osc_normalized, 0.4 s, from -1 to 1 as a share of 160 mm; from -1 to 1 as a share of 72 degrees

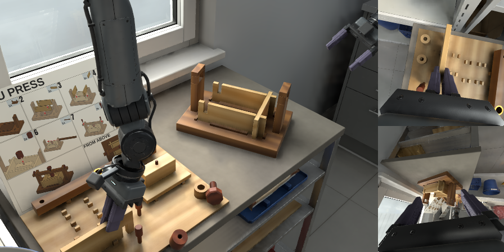R 309 -234 199, 14 74 -66, -95 -9 -29, 94. L 114 607 74, -9 40 -91, 97 23 0, 11. Base. Camera -453 725 756, 70 -38 -60, -47 -88 2

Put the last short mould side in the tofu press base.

[0.000, 0.000, 0.000, 0.000, 0.000, 0.000, -1.00, 0.003, 0.005, 0.143, 0.000, 0.000, 0.000, 1.00, 0.000, 0.000, 0.000]
